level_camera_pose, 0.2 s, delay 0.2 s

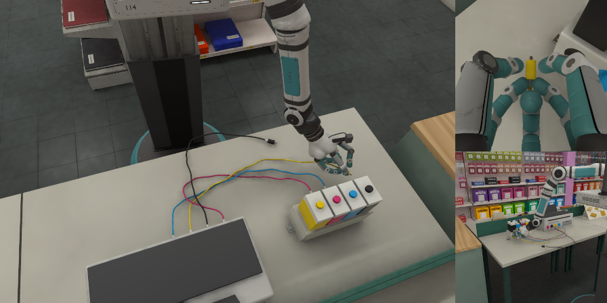R 403 833 462, 66 63 -42, -74 63 -22, 23, tips 0 -29 147, 27 -9 147, 6 7 145, 12 -17 93, -9 -4 145. Camera 897, 3 85 53, 100 -4 0
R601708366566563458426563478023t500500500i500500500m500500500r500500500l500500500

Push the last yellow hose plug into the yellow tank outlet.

R580703360550563441422562501009i501501500m494494495l508504495
